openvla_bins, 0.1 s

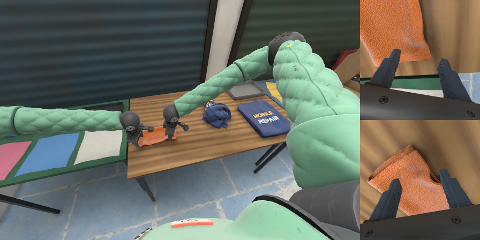R -53 85 787, -7 56 82, -19 80 -56, 57. L -239 120 751, -6 56 83, -19 81 -56, 56. Base. Head -14 46. Camera 1509, 0 -69 -72

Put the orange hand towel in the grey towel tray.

128 127 130 128 123 117 131 128 128 130 128 121 119 130 128 128 128 128 128
